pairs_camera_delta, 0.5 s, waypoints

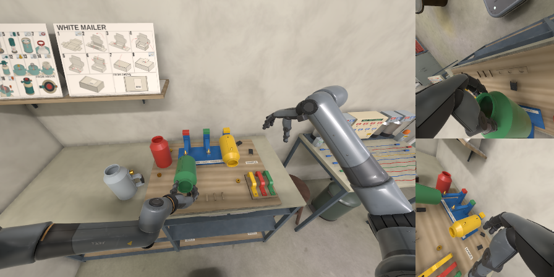R 295 -27 616, -1 75 66, -49 -58 65, 88, tips 17 -6 124, 28 99 125, 6 99 125, -17 99 122. L -109 222 640, -6 -40 91, -73 -61 -32, 59, tips 17 -10 124, 27 -83 124, 6 -88 125, -16 -81 121. Base. Head -5 41. Camera 794, 0 -75 -66

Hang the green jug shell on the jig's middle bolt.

R: position x=+0 y=+0 z=+0 grip=+1 thumb thumb_x=+0 thumb_y=+0 thumb_z=+0 index index_x=+0 index_y=+0 index_z=+0 middle middle_x=+0 middle_y=+0 middle_z=+0 ring ring_x=+0 ring_y=+0 ring_z=+0 | L: position x=+116 y=+15 z=+29 rotation rx=+16.6 ry=-15.1 rz=+23.7 grip=-15 thumb thumb_x=+6 thumb_y=-56 thumb_z=-22 index index_x=-3 index_y=+34 index_z=-9 middle middle_x=+0 middle_y=+21 middle_z=-4 ring ring_x=+0 ring_y=+8 ring_z=-1 | base forward=+0 left=+0 turn_left=+0.0 | head pan=+0.1 tilt=+0.0
